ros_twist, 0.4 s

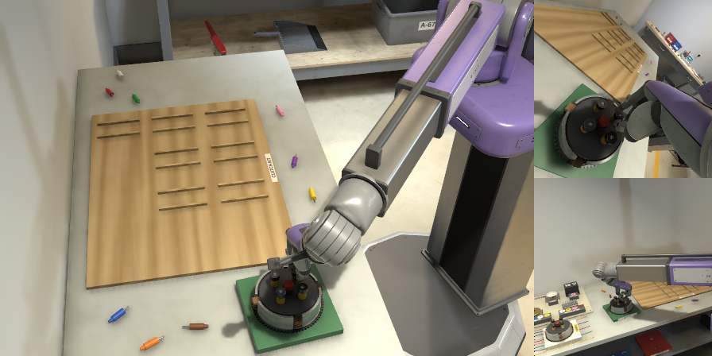R 615 260 945, 0 0 -100, -22 -97 0, 0, tips 15 39 122, 26 63 123, 5 41 116, -8 29 64, -17 31 56. Base. Camera 997 916 1847, -32 -67 -67, -90 43 0

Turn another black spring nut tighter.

twist: {linear: {x: 0.000, y: 0.000, z: 0.000}, angular: {x: 0.00, y: 0.00, z: 0.00}}
gripper: {position: 0.002}
thumb: {thumb_x: -0.004, thumb_y: -0.021, thumb_z: 0.004}
index: {index_x: 0.001, index_y: 0.020, index_z: 0.003}
middle: {middle_x: 0.000, middle_y: 0.010, middle_z: 0.001}
ring: {ring_x: 0.001, ring_y: 0.001, ring_z: 0.003}
little: {little_x: 0.000, little_y: 0.000, little_z: 0.000}
cmd_vel: {linear: {x: 0.000, y: 0.000}, angular: {z: 0.000}}
